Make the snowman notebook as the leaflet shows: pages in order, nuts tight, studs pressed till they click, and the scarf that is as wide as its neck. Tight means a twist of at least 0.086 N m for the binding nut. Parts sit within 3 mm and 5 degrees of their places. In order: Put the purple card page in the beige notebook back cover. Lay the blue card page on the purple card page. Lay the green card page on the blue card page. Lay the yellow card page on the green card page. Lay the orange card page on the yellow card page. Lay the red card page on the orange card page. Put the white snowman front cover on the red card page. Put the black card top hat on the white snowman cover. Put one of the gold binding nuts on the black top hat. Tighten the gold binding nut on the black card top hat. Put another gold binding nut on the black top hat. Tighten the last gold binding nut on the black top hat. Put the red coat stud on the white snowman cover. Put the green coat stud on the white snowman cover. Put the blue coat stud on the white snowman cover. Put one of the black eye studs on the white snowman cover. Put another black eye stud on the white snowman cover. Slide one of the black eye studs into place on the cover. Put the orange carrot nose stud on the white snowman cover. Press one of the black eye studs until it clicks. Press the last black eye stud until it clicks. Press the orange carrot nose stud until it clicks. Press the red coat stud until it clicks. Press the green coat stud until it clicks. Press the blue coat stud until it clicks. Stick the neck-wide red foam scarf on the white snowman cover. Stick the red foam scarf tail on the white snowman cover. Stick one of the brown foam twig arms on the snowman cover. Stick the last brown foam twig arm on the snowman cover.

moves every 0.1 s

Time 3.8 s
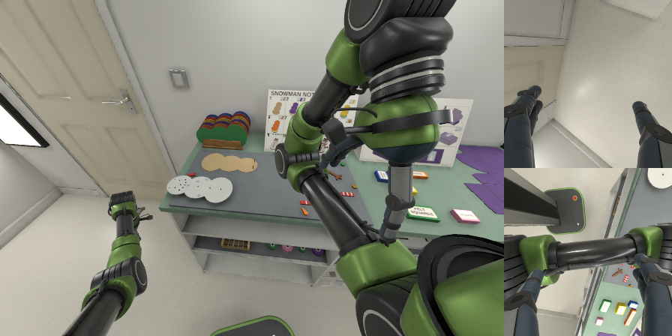C543 R540555293500600500479500598126t500425646i512574647m488574647e529579340 L355704362474588540515545412126t500575645i512426647m488426647e410638280

R501500499 L501499499
R501499499 L501498499
R501496499e500499500 L501496499e499495502
R501492499e500495500 L500492499e499491502
R501488499e500490500 L500487499e499486502
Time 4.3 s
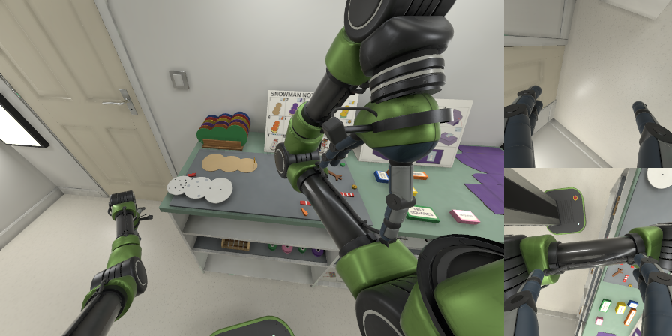C543 R540555293500600500479500598126t500425646i512574647m488574647e529579340 L355704361474588540515545412126t500575645i512426647m488426647e410638280

R501484498e500486500 L500483499e499482502
R501480498e500482500 L501478499e499478502
R501475499e500478500 L501474499e499474502
R501471499e500473500 L501470500e500471502
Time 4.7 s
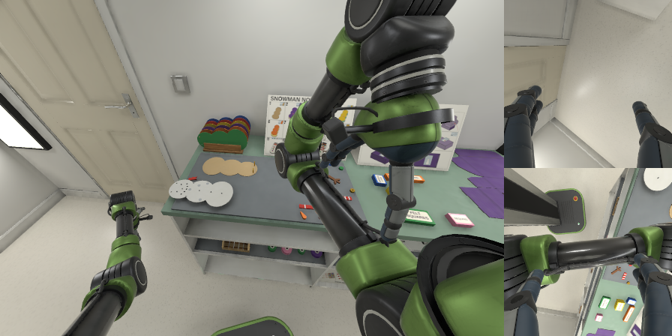C543 R540555293500600500479500598126t500425646i512574647m488574647e529580340 L355703361474588540515545412126t500575645i512426647m488426647e410639280

R501467499e500469500 L501466500e500470501
R501466499e500468500 L500465499e500470501
R501467499e500469500 L500466499e499470501
R501470499e500472500 L500469499e499470501
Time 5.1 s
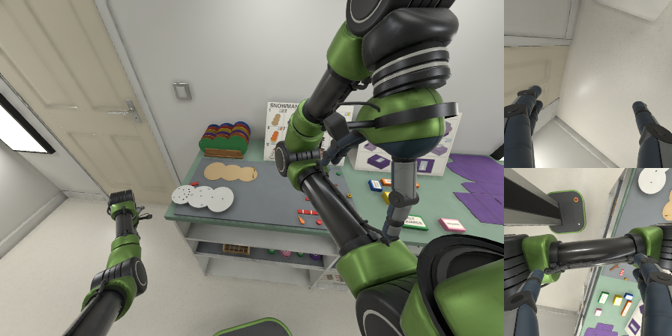C543 R540554293500600500479500598126t500425646i512574647m488574647e529579340 L355702362474588540515545412126t500575645i512426647m488426647e410639280

R501471499e500473500 L501471499e499470502
R501472499e500474500 L501471499e499470502
R501471499e500473500 L501470499e500470502
R501472498e500474500 L501471499e499470502
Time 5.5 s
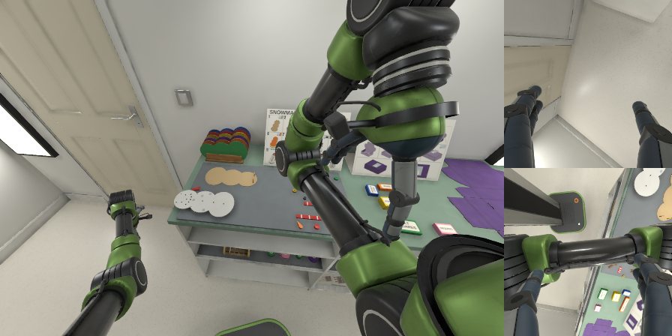C543 R540553293500600500479500598126t500425646i512574647m488574647e529578340 L355702362474588540515545412126t500575645i512426647m488426647e410639280

R501471498e500473500 L501470499e499470502
R501472498e500474500 L501471499e499470502
R501472499e500475500 L501472499e499470502
R501471499e500474500 L500471499e499470502
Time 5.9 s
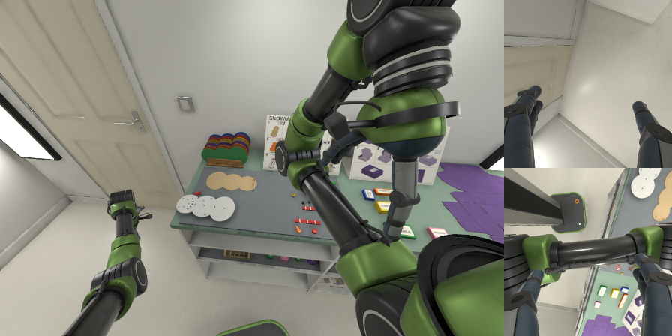C543 R540553293500600500479500598126t500425646i512574647m488574647e529578340 L355702362474588540515545412126t500575645i512426647m488426647e410639280

R501471499e500474500 L500470499e499470502
R501471499e500474500 L500470499e499470502
R501472499e500474500 L501470499e499470502
R501472499e500475500 L501471499e499470502
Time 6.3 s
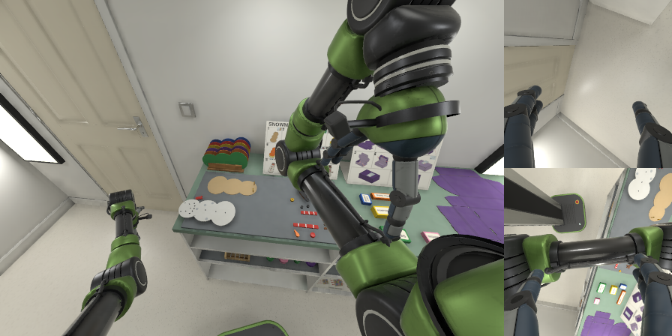C543 R540553293500600500479500598126t500425646i512574647m488574647e529578340 L355702361474588540515545412126t500575645i512426647m488426647e410639280

R501472499e500475500 L501471499e499470502
R501472499e500475500 L501471499e499470502
R501472498e500474500 L501471499e499470502
R501472498e500474500 L501471499e499470502
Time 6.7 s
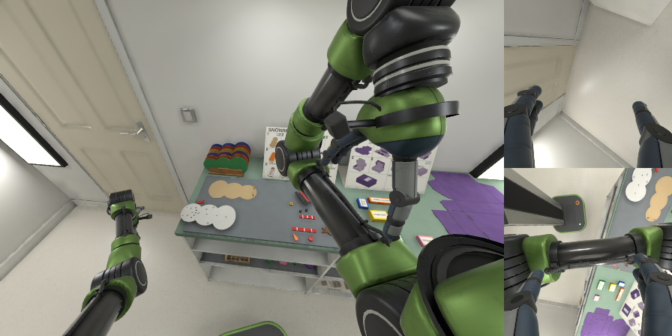C543 R540553293500600500479500598126t500425646i512574647m488574647e529578340 L355702361474588540515545412126t500575645i512426647m488426647e410639280

R501472498e500475500 L501472499e499470502
R501472499e500475500 L501472499e499470502
R501473499e500475500 L500472499e499470502
R501473499e500476500 L500472499e499470502
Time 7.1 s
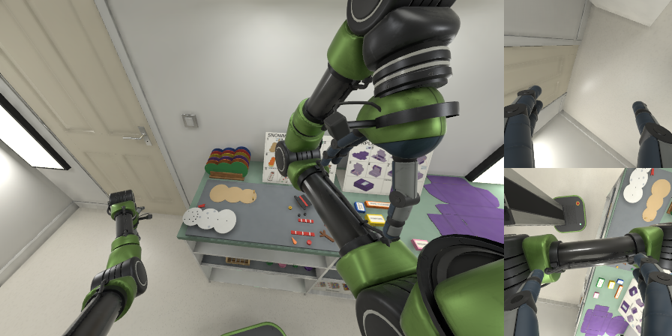C543 R540553293500600500479500598126t500425646i512574647m488574647e529578340 L355702361474588540515545412126t500575645i512426647m488426647e410639280

R501472499e500474500 L500470499e499470502
R501472499e500474500 L501470499e499470502
R501472498e500475500 L501471499e499470502
R501472498e500474500 L501471499e499470502
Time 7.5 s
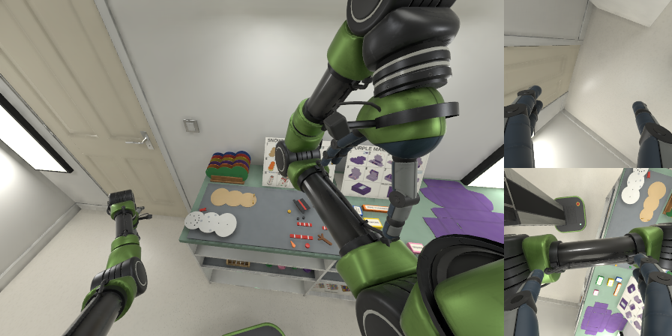C543 R540554293500600500479500598126t500425646i512574647m488574647e529578340 L355702361474588540515545412126t500575645i512426647m488426647e410639279

R501471498e500474500 L501471499e499470502
R501471499e500474500 L501470499e499470502
R501472499e500474500 L501471499e499470502
R501473499e500475500 L501472499e499470502
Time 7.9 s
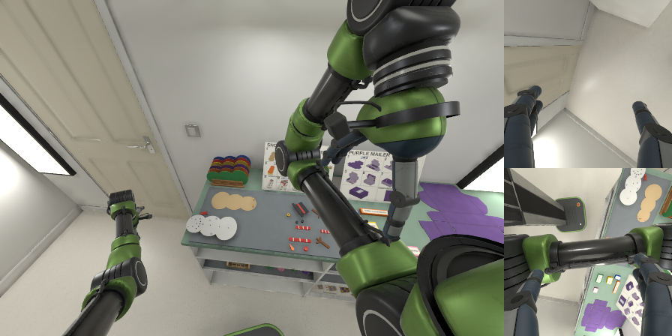C543 R540553293500600500479500598126t500425646i512574647m488574647e529578340 L355702361474588540515545412126t500575645i512426647m488426647e410639279

R501472499e500475500 L501472499e499470502
R501472498e500475500 L501471499e499470502
R501472498e500475500 L501472499e499470502
R501472498e500474500 L501471499e499470502
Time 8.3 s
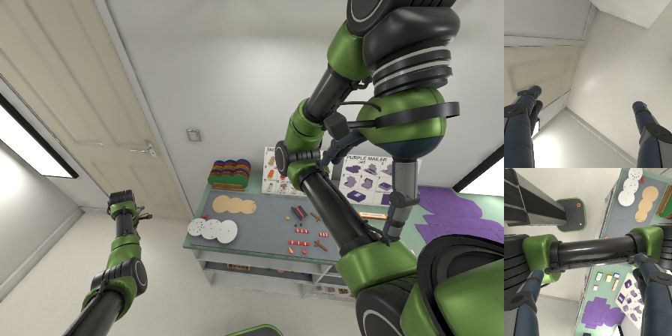C543 R540553293500600500479500598126t500425646i512574647m488574647e529578340 L355702361474588540515545412126t500575645i512426647m488426647e410639279

R501472499e500475500 L501471499e499470502
R501473499e500475500 L501471499e499470502
R501475499e500477499 L501473499e499470502
R501478498e500481499 L500477499e499469503
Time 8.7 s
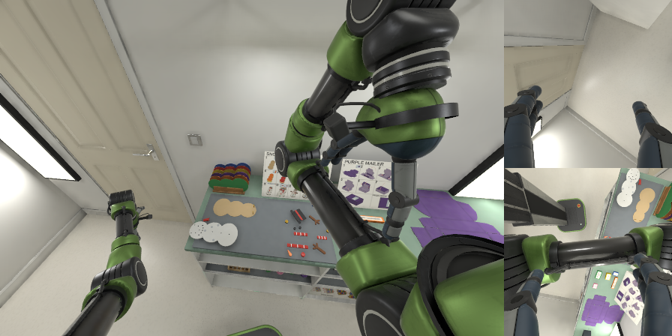C543 R540554293500600500479500598126t500425646i512574647m488574647e529578340 L355702361474588540515545412126t500575645i512426647m488426647e411639279

R501482498e500484499 L500481498e499473503
R501486498 L500486498e499479502
R501491499 L501490499e499487502
L501494499
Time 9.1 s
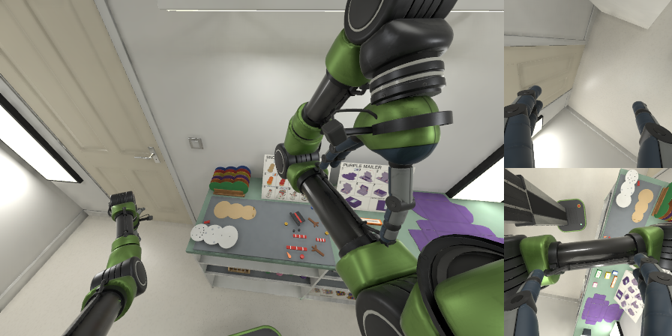C543 R540556293500600500479500598126t500425646i512574647m488574647e529579340 L355704361474588540515545412126t500575645i512426647m488426647e410638280

R501497499
hold
hold
hold
R501500502494500499500t500503500i500497500m500497500 L502498499500503500500t500497500i500504500m500504500
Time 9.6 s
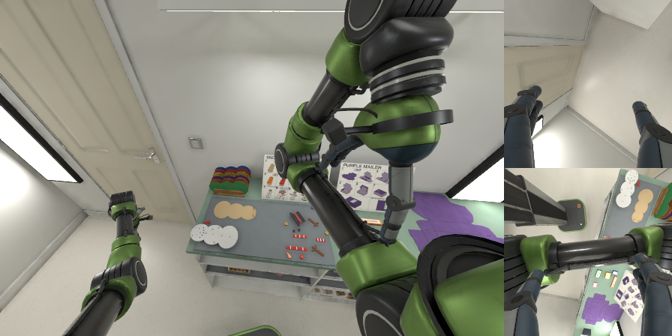C543 R540555293500600500479500598126t500425646i512574647m488574647e529579340 L355704361474588540515545412126t500575645i512426647m488426647e410638279

R500500506487500497500t500511500i500489500m500489500 L504498500499506500500t500488500i500512500m500512500
R497503514474500494500t500512500i500488500m500488500 L508498501498512500500t500488500i500512500m500512500
R495505521462499491500t500511499i500489499m500489499 L511498503497517499500t500489500i500511500m500511500
R492509527453499489500t500510499i500490499m500490499 L513497504496522499500t500489500i500511500m500511500
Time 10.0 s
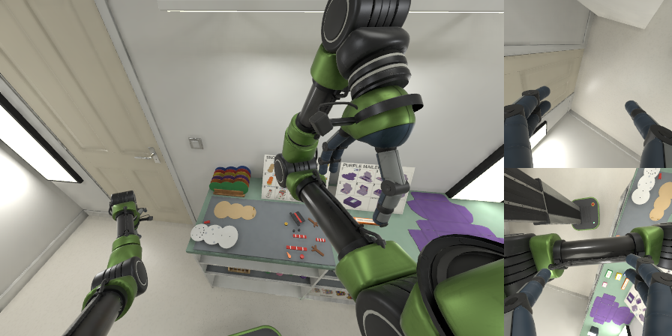C543 R539556296505598478479522595107t500437646i512561647m488561647e530590338 L357704362479589541507543410107t500563646i512439647m488439647e411638280

R491512530447498488500t500511500i500489500m500489500 L515497505495524499500t500489500i500511500m500511500
R489515530445498487500t500502500i500499500m500499500 L516497504495525500500t500489500i500511500m500511500
R487516530444497486500t500509501i500493501m500493501 L516497504495526500500t500489500i500511500m500511500
R485517530444497486500t500503500i500497500m500497500 L516497504495526500500t500489500i500511500m500511500
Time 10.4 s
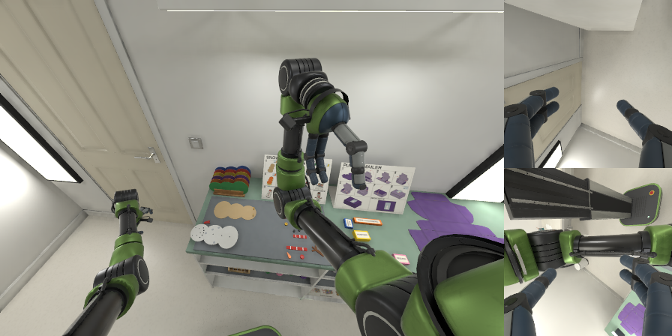C543 R536559304518568429484573566091t500445646i512554647m488554647e530615327 L362703363490591541483539409081t500550646i512452647m488452647e412637280

R483517530444496485500t500504500i500496500m500496500 L516496504495526501500t500489500i500511500m500511500
R481518532444496484500t500502500 L516497504495526501500t500489500i500512500m500512500
R478519534444495484500t500513500i500491500m500491500 L516497504495526502500t500489500i500512500m500512500
R475520538444495483500t500502500i500498500m500498500 L516497505495526502500t500488500i500512500m500512500
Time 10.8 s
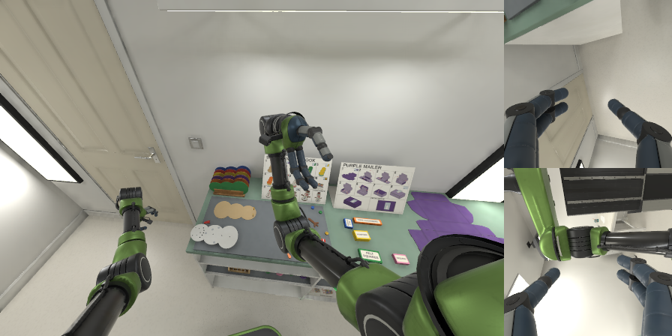C543 R530563313528512405497599511079t500452646i512549647m488549647e531636311 L367703365501593537458534416054t500536646i512465647m488465647e413637282

R472521540445495482500t500506500i500494500m500494500 L516497505495526502500t500488500i500512500m500512500
R469523544445495481500t500495500i500502500m500502500 L516497505495526503500t500487500i500513500m500513500
R467526547445495480500i500502500m500502500 L516497504495526503500t500487500i500513500m500513500
R464531550445495480500 L517497504496526503500t500487500i500513500m500513500
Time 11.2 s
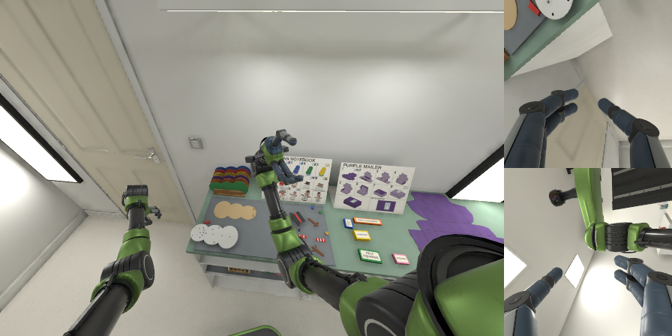C543 R521568327530451418517587454076t500453646i512546647m488546647e534650292 L372702367508595530435528429025t500521646i512480647m488480647e415636284

R462535553445495479500 L517497504496526503500t500492497i500506498m500506498
R462540555447496478500 L517498505496526504500t500496499i500504499m500504499
R463545556448496478500 L517498505497527504500t500493497i500505498m500505498
R466549556450498479500 L517498505497526504500t500487496i500510497m500510497
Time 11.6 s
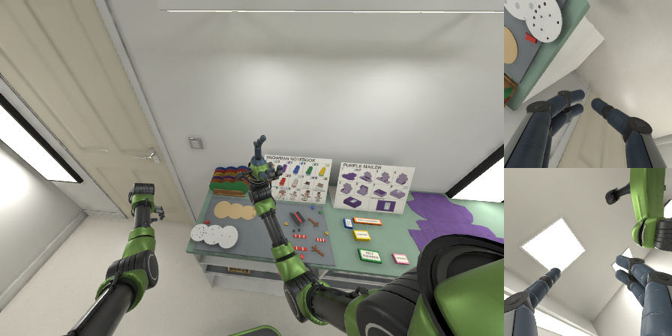C543 R509579346516409461536542417079t500451646i512547647m488547647e539658275 L377702369512597523417523449008t500513644i512487646m488487646e418637285

R469553555451499479500 L516497505497526505500t500499500i500501500m500501500
R473556554453499479500 L517497505498526505500t500496499i500504499m500504499
R477559552455500480500 L517497505498526505500t500507503i500496502m500496502
R479562549456500481500 L517498505498526505500
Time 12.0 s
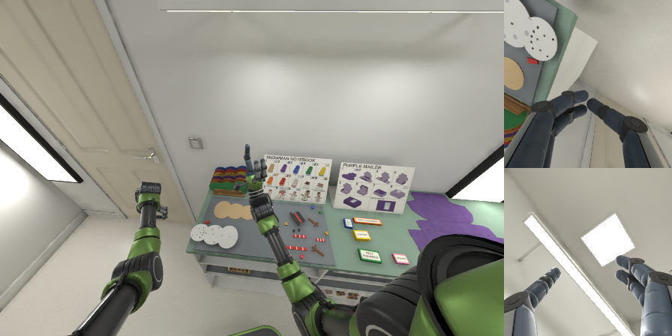C543 R498596364495401511540488409079t500451646i512548647m488548647e543661263 L382701371513598517405517474000t500507643i512492645m488492645e421638284

R481564545457500481500 L517498505499526505500
R482567541457500481500 L517498505499526505500
R484568537459501480500 L516497504500526505500
R480568529464502473500 L517497504500526506500
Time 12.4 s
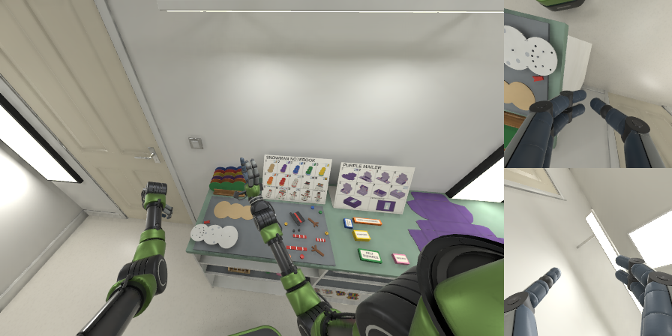C543 R492617379476419553533442425079t500451646i512548647m488548647e546662258 L386701372512599512401512502006t500512645i512489646m488489646e424640283

R474566520472501464500 L517498504500526506500
R466560508483499455500 L517498505500526506500
R462554499494496448500 L517498505501526505500
R460551491501492445500 L517498504501526505500
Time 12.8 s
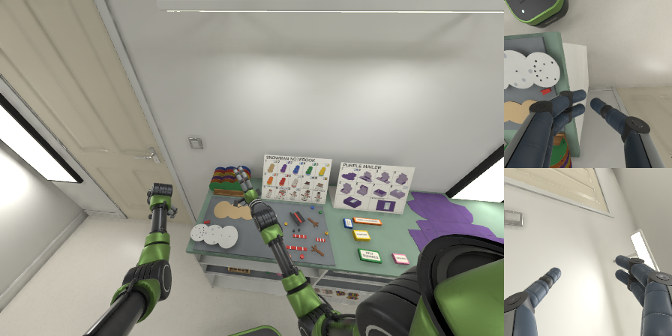C543 R482637385448449569501419441079t500451646i512548647m488548647e546662257 L392701374508599509405506529006t500512645i512489646m488489646e427643280

R461552487504488443500 L516497504502526505500
R464556484505485443500 L517497504502526505500
R468560482505483443500 L517498504503526505500
R474563481505482444500 L517498505503526504500
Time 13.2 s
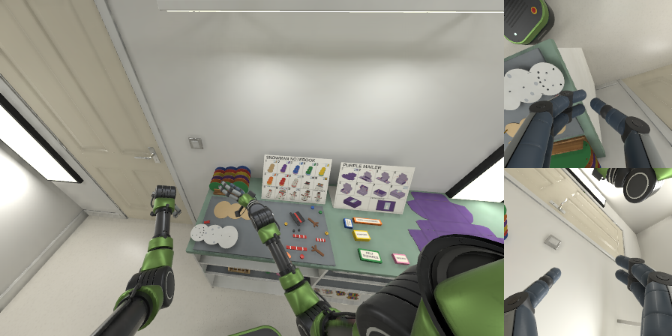C543 R469655380420488558463433435079t500451646i512548647m488548647e545662259 L397700376505600508416500555006t500512645i512489646m488489646e429646277

R480564480504480445500 L516498504503526504500
R488565479504478445500 L516497504503527504500
R494564479503476446500 L516498504504526504500
R501562480503474446500 L516498504504526504500
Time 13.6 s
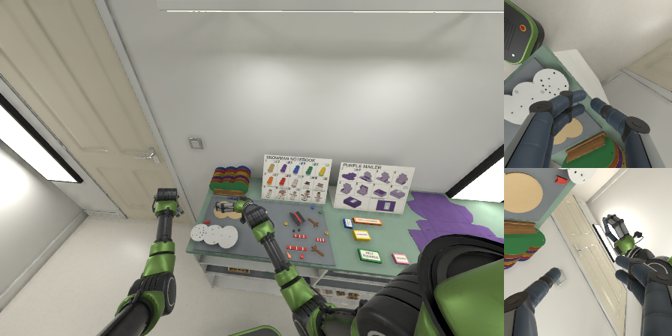C543 R464677374415535540448464422079t500451646i512548647m488548647e543661262 L401700377504599510435495576006t500512645i512489646m488489646e431648274

R507561481503472447500 L515498504504524503500
R514557483503471448500 L512498503503520502500
R519554484502469450500 L510499501503514501500
R524550487501467451500 L506499500502508501500
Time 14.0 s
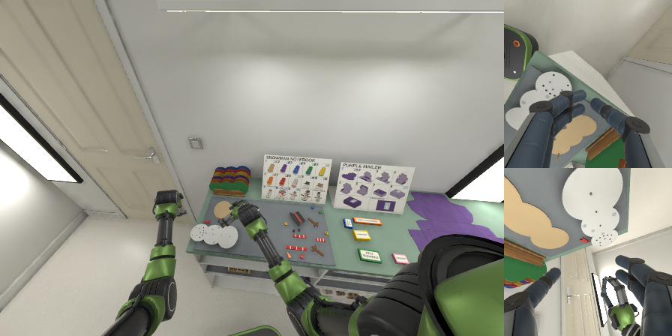C543 R467696368439576519462493408079t500451646i512548647m488548647e539660267 L405700379503599512455490589006t500512645i512489646m488489646e431649272

R528547490500466452500
R530542494499466455500
R530537497499467459500
R526528500498472467500
